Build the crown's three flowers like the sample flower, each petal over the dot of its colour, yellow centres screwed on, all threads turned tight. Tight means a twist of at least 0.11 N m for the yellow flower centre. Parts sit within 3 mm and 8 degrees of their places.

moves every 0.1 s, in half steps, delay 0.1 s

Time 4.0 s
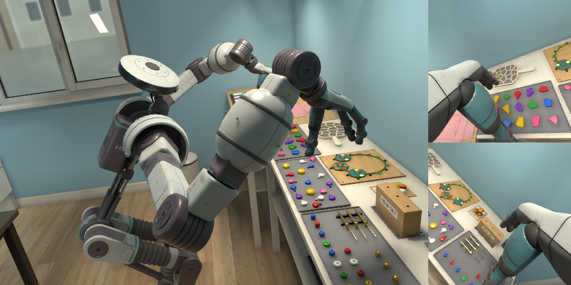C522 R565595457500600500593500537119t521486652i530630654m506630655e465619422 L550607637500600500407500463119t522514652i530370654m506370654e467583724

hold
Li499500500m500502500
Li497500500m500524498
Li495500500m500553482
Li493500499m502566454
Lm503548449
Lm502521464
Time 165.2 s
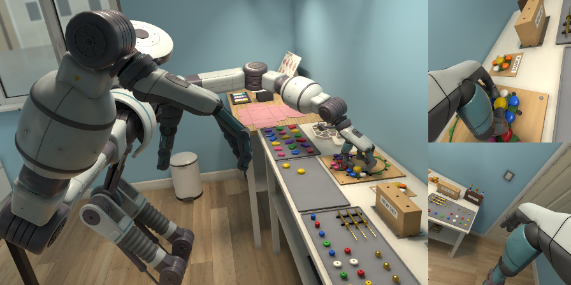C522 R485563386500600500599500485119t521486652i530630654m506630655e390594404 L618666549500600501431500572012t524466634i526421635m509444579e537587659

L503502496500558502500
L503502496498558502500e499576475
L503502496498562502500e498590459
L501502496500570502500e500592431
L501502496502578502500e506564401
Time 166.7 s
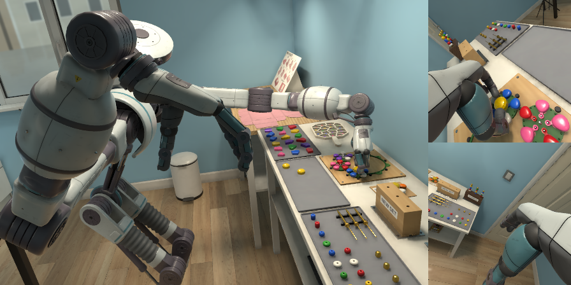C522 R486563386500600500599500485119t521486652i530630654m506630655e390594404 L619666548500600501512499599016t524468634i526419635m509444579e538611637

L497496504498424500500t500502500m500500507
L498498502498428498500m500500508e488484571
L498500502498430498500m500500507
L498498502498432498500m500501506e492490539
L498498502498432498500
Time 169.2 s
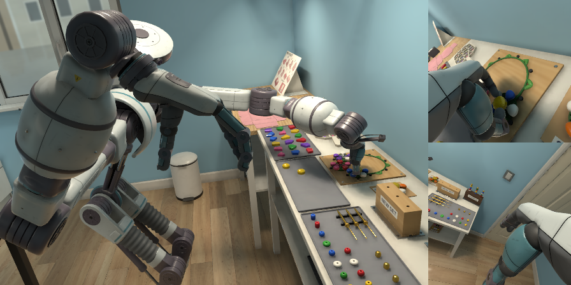C522 R486563386500600500599500485119t521486652i530630654m506630655e390594404 L616667549500600500462500408015t524467633i526416635m509446593e539607616

Lt500499500i500501500
Lt500495500i501505500
L500502498
Lt500501500i500501500
Lt500499499i500502499m500500499
Lt500498499m500500497
Lt500497499i500503499m500501496
L500500500500504500500m500500496
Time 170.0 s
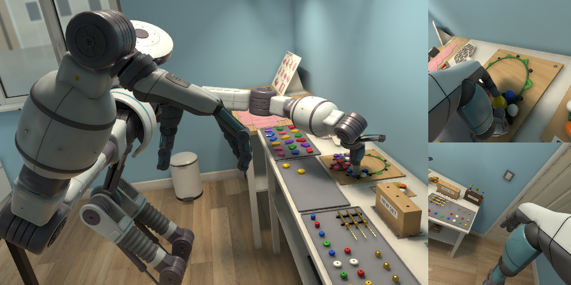C522 R486563386500600500599500485119t521486652i530630654m506630655e390594404 L616667548500600500462500408013t524466633i526419635m509446592e539607616

L500500500500510500500m500500496
L502502500500524500500i501503499
L502502502500542500500m500499498
L504502503500574500500
L505502503498602502500t501497499e503482617
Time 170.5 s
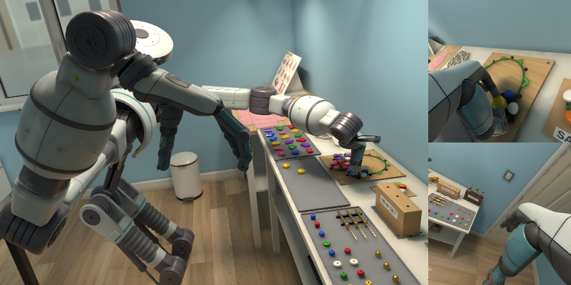C522 R485563386500600500599500485119t521486652i530630654m506630655e390594404 L616667548500600500446500416012t524465633i526419635m509446586e539607622

L504502503498614502500i500504499m500500499
L504502503498616502500t501497500e490482622
L504502501498614502500
L504502499496608501500e484486593
L502502498496596501500e486484569
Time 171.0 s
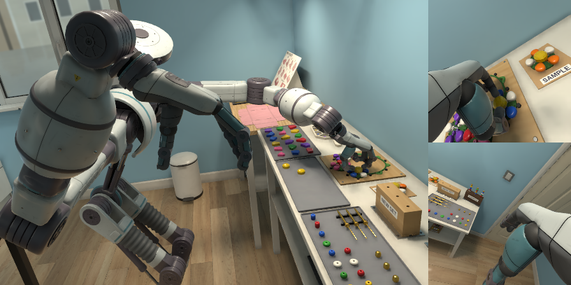C522 R485563386500600500599500485119t521486652i530630654m506630655e390594404 L618667549499600502400500498012t524465633i526419635m509445585e538603650

L502502498496582501500
L502502498496572501500
L502504498496568501500e495506515
L503504496498568502500
L503502496498566502500
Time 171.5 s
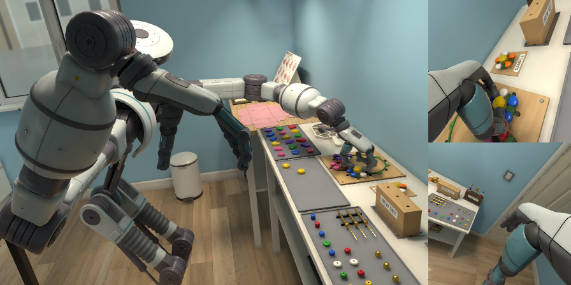C522 R485563386500600500599500485119t521486652i530630654m506630655e390594404 L618667549500600501425500566012t524465633i526419635m509445585e535601661

L503504496497564504500
L501504496497566504500
L501504496500570502500
L501504496500572502500e507542426
L501504496500576502500
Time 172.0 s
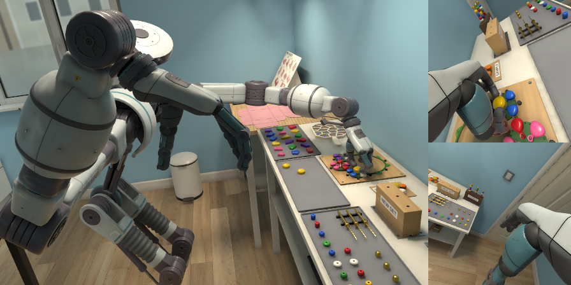C522 R485563386500600500599500485119t521486652i530630654m506630655e390594404 L619667548500600500477500597012t524465633i526419635m509445585e536608653

L499506496502582502500
L499504496502586502500
L499504496502578502500
L498504498502562502500t500498499i500502499
L496502497504540503500t500499500i500501500
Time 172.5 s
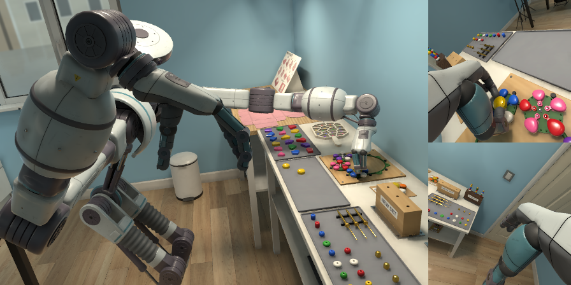C522 R485563386500600500599500485119t521486652i530630654m506630655e390594404 L619667547501600499546501589012t525465633i526419635m509445585e539608624

L498500500504518501500t500501500i500499500
L498498500504496501500
L500496502502478500500t500501500
L502494502502456500500t500501500i500498500
L501494504500438500500t500503500i500496500e498530630
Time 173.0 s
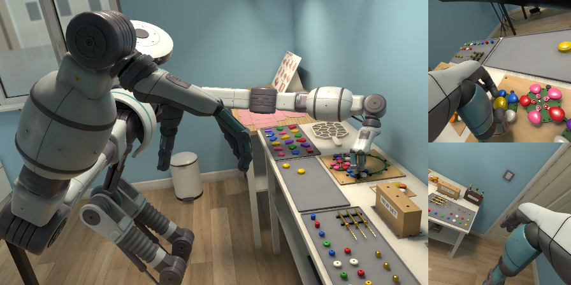C522 R486563386500600500599500485119t521486652i530630654m506630655e390594404 L618666547500600500556500583014t525466633i526418635m509445585e539606615

L501494504498428500500m500500504
L499494504498424500500i499497500m500500506
L500498502498422500500m500500506e484512611
L500498502496420497500
L497500504496424497500m500500502
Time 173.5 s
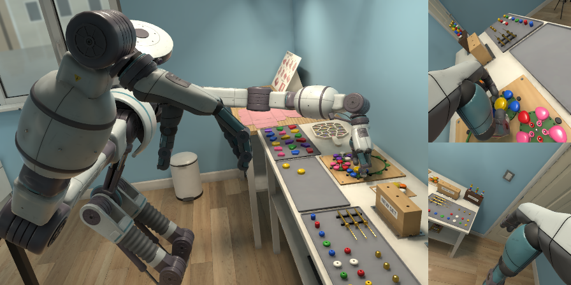C522 R486563386500600500599500485119t521486652i530630654m506630655e390594404 L619665548500600502497498600019t525469633i525414635m509446591e537611645

L497498504496428499500e489482563
L500498502498428500500e491486543
L500498502498430498500
L498500500500430498500
L500498502500430498500
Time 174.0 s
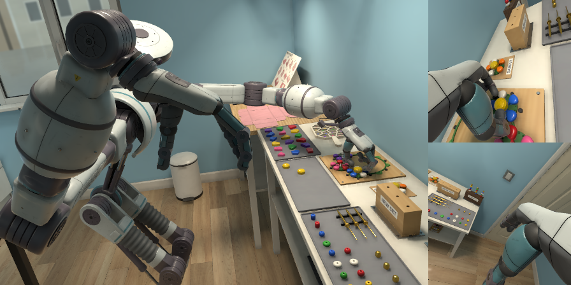C522 R485563386500600500599500485119t521486652i530630654m506630655e390594404 L618665548499600500436499576019t525469633i525414635m509446593e534609660

L498500500500428498500
L498502502500420498500
L496500499502414498500e511500455
L498500500502404498500
L496500497504394499500e519500404
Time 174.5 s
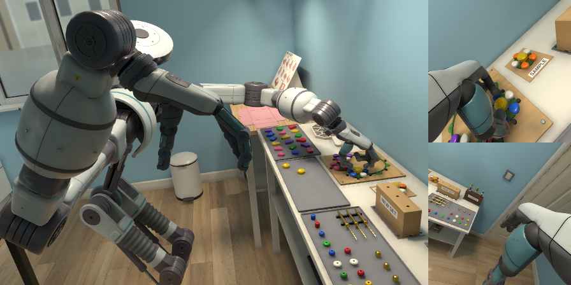C522 R486563386500600500599500485119t521486652i530630654m506630655e390594404 L618665549499600499401500517019t525469633i525414635m509446593e535609656

L496502499504386501500
L496498497504384499500e512508370
L495500497504384501500
L493502495506384501500e500482357
L493506496505398503500e502454370
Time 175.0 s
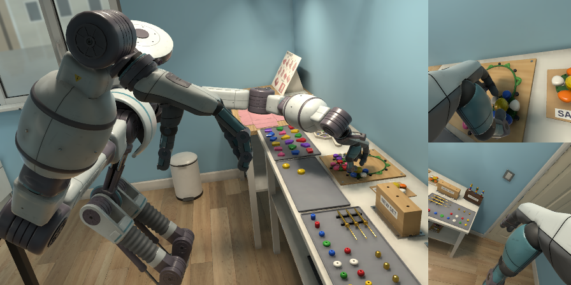C522 R486563386500600500599500485119t521486652i530630654m506630655e390594404 L617665549500600497433498426019t525469633i525414635m509446593e538611629

L497502495506420501500e500442390
L498504500504450501500
L500504500t500497499i501503499m500500499
L500506502t499498500i500502500m500500501
Lt500499500i500501500m500500501
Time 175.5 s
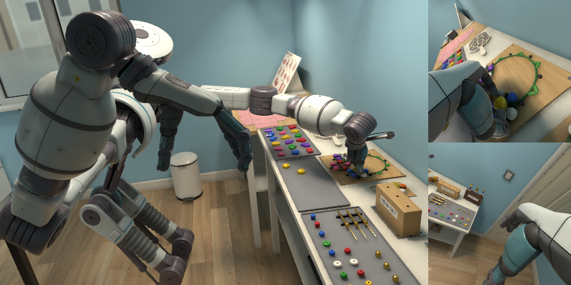C522 R486563386500600500599500485119t521486652i530630654m506630655e390594404 L616667548500600499487500401018t525469633i525414635m509446592e538604607

Lt500502501
Lt500501500i500501500
Lt500498499i500503499m500500498
Lt500494498i501506498m500501496
Lt500499501i500501501m499500500
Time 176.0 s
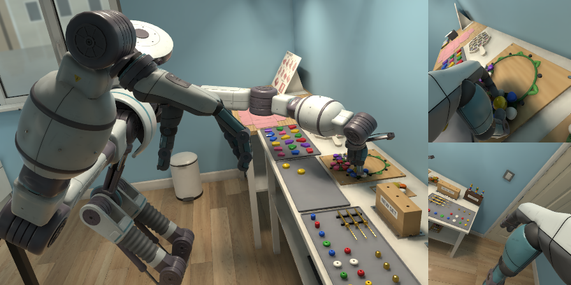C522 R486563386500600500599500485119t521486652i530630654m506630655e390594404 L616667548500600500487500401016t524468633i526416635m509446593e538604607

Lt500497501m500500502
L500502498t500500501i500500501m500499502
L500504498500502500500t500499499i500503499m500500498
L500504500500506500500m500501496
L502502500500520500500t500498499i500504499m500500496e505490524
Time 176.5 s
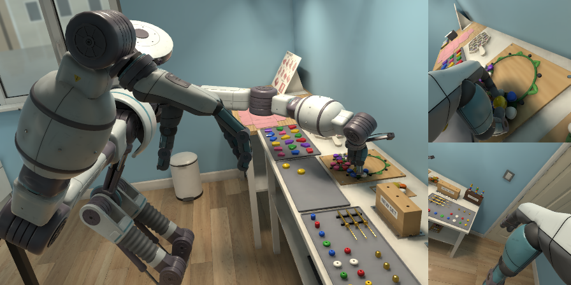C522 R485563386500600500599500485119t521486652i530630654m506630655e390594404 L616667548500600500485500401013t524465633i526418635m508446591e538604606

L502502500500536500500m500500496
L502502500500564500500
L504502503500594502500m500500498e513478611
L504502503498612502500
L504502503498618502500e499476636
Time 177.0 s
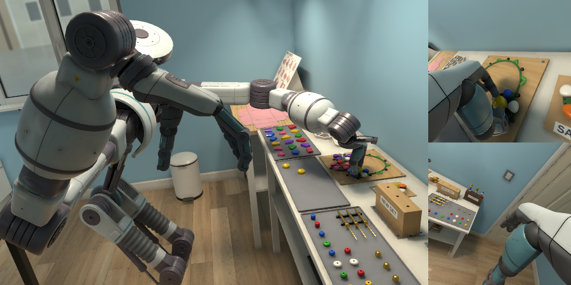C522 R485563386500600500599500485119t521486652i530630654m506630655e390594404 L617667548500600501435501424012t524465632i526419635m508446586e540600622

L504502501498618502500
L504504501498618502500e487486618
L502504498496608501500t501497500i501504499m500500499
L502502498496596501500e485486576
L503504496496586501500t501498500
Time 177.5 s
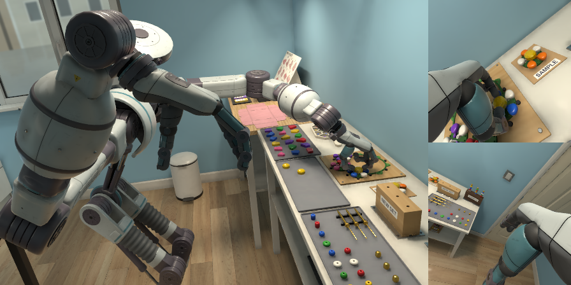C522 R485563386500600500599500485119t521486652i530630654m506630655e390594404 L618667549500600501401500515012t524464632i526418635m508446586e538595652

L503504496496576501500e491496537
L501504496498568502500
L501504496498564502500
L501504496498562502500
L501504496498562502500
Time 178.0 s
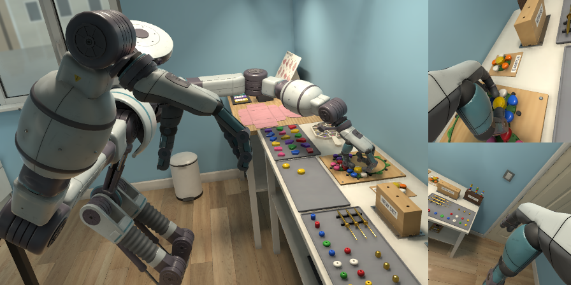C522 R485563386500600500599500485119t521486652i530630654m506630655e390594404 L619667548500600501431500572012t524465633i526419635m508446585e536595660

L501506496498562502500
L501506496500562502500
L501504494500564502500e502564447
L501504494500572502500e501576425
L501506496500578502500t500496498i500502499
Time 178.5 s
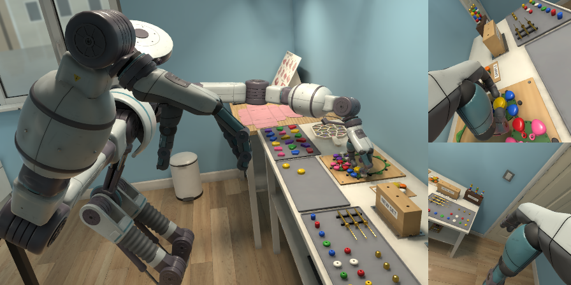C522 R485563386500600500599500485119t521486652i530630654m506630655e390594404 L619667548501600500481500598012t525466633i526420635m508446585e537606653

L499506496500578502500t500495498i500503499m500500499e510518390
L499506496502570502500m500499498
L497504495502552502500t500497499i500502499m500500499
L498504498502530502500t501500500i500501500m500500501
L498502498502510502500t500501500i500499500
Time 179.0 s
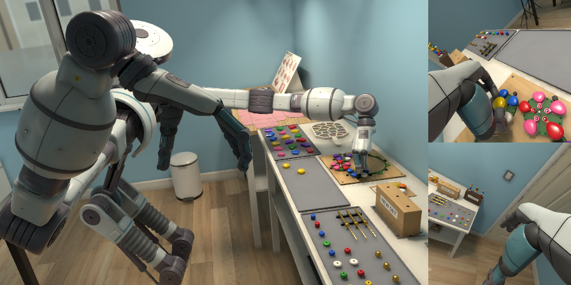C522 R486563386500600500599500485119t521486652i530630654m506630655e390594404 L619667547501600499539501592012t525465633i526420635m508445584e539611629

L498498498502490500500
L500496500502466500500t500502500i500498500
L500494502502438500500i500498500
L501492504500420500500t500504500i500496500e487512616
L499494504498418500500t500502500m500500503e484502609
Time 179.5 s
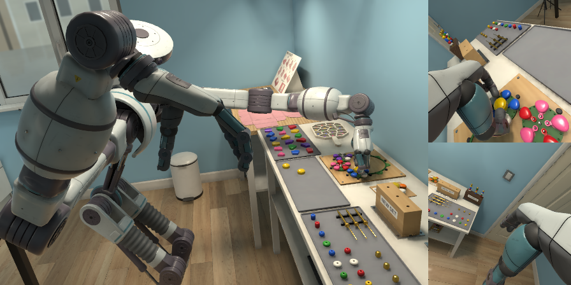C522 R486563386500600500599500485119t521486652i530630654m506630655e390594404 L619666547500600501511499599016t525468633i526418635m508446585e538612636

L499496504496424497500t499501500i499497500m500500505
L498500502498428498500m500500506
L498500502498428500500
L498498500498428500500m500500503
L500500502498428498500
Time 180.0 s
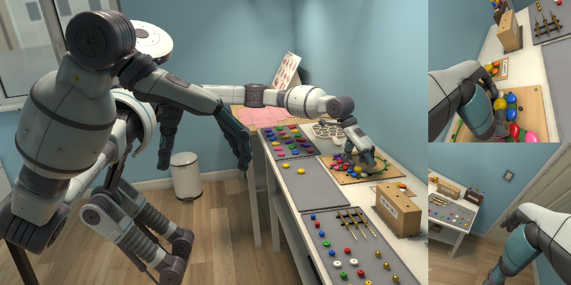C522 R486563386500600500599500485119t521486652i530630654m506630655e390594404 L618665548499600501446499584019t524470633i525414635m508446592e535611657

L500498502500428498500
L500498502500426498500
L498498500500424498500
L498500502502416498500
L498500502502406498500
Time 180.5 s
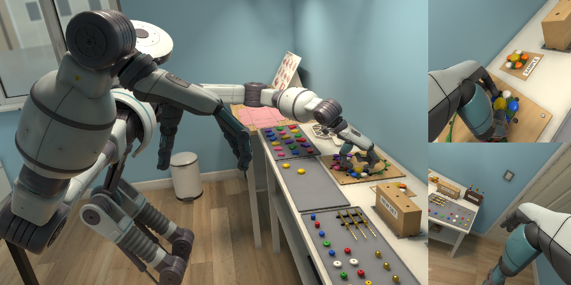C522 R486563386500600500599500485119t521486652i530630654m506630655e390594404 L618665548499600499405500531019t524470633i525414635m508446593e535610658

L496500499502398498500e516506418
L496500497504392499500
L496500497504388499500e514504378
L497500495504388501500
L496502497506396501500e499504371
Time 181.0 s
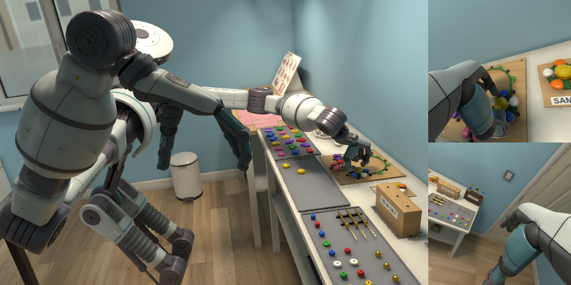C522 R486563386500600500599500485119t521486652i530630654m506630655e390594404 L617666548500600498419499441019t524470633i525414635m508446593e538612638

L495506497506416501500e499486392
L494508499506442501500t500498500i500502500e503468425
L498506500504472501500m500500499e504470460
L500506502t500499500i500500501m500500501
Li500501500m500500501
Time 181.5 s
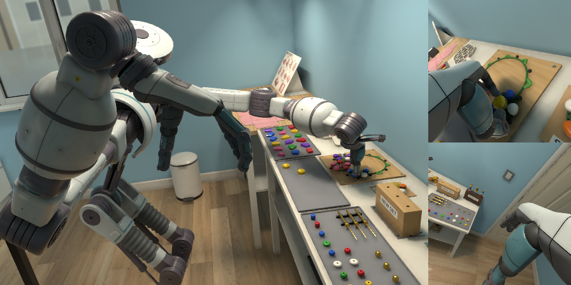C522 R486563386500600500599500485119t521486652i530630654m506630655e390594404 L617667548500600500462500408017t524468633i525415635m508446592e538609616

Lt500497499i500503499m500500498
Lt500501500i500501500m500500499
Lt500498499i500502499m500500499
Lt500500501i500499501m500500501
hold
Lt500499501i500502501
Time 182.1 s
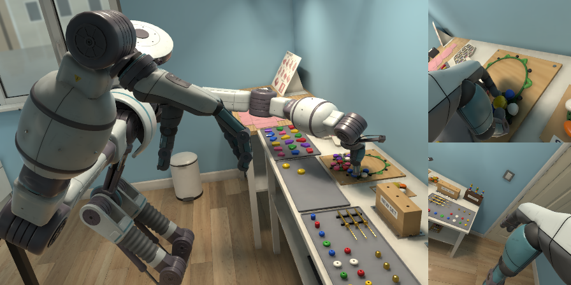C522 R486563386500600500599500485119t521486652i530630654m506630655e390594404 L617667548500600500461500408015t524467634i526416635m508446592e538609615

L502500498t500495500i501505500
Li501505500
L500500498500504500500t500500499i500501499
L500502500500514500500t500498498i500504498m500500499
L502502500500530500500t501498498m500500496e505490536
L504500501500556502500
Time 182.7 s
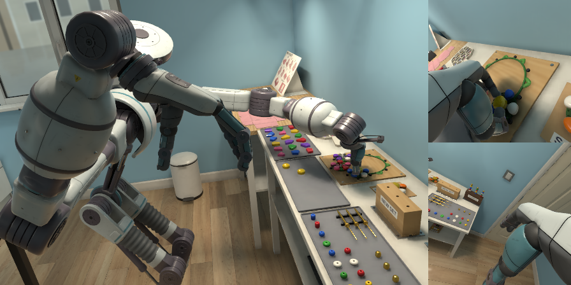C522 R486563386500600500599500485119t521486652i530630654m506630655e390594404 L617668548500600500455500411012t524465633i526418635m508446592e539609617

L504500501500586502500m500500496
L504504503498608502500m500500497e500486624
L504504503498616502500m500500497
L504504501496614501500e489486618
L502504498496610501500
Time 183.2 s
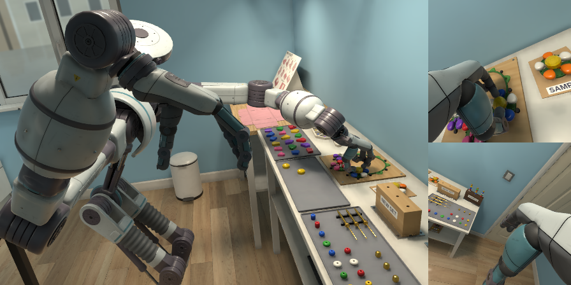C522 R485563386500600500599500485119t521486652i530630654m506630655e390594404 L618667548500600502403500476012t524465632i526419635m508446586e539605641

L502504498496604501500e485484583
L502504498496590501500
L504504499496576501500e493492533
L505504497498570502500
L503504496498568502500
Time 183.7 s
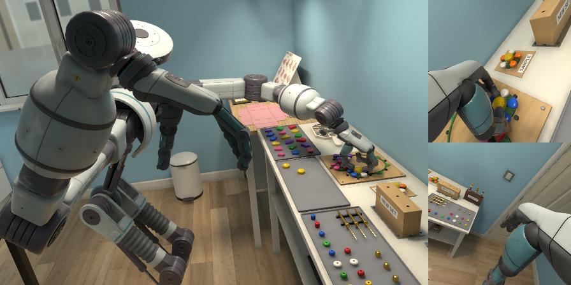C522 R485563386500600500599500485119t521486652i530630654m506630655e390594404 L618667548500600501417500556012t524465633i526419635m508446586e536601659

L503504496497566504500
L503504496497566504500
L503504496498566502500
L503504496500568502500
L501504494500568502500
